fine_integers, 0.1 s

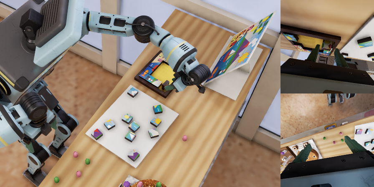R 357 -244 224, 0 0 -100, 0 100 0, 110. L 557 356 63, -58 4 -82, -6 -100 0, 49. Base. Camera 1023 -700 1579, -29 50 -81, 82 57 5
35677,-24354,22351,-6,31415,-1,11000,55690,35583,6326,-29751,935,9477,4905,0,0,0

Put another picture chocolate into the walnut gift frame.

35686,-24371,22353,-8,31415,5,11000,55493,35612,6092,-29760,933,9442,4905,4,5,0
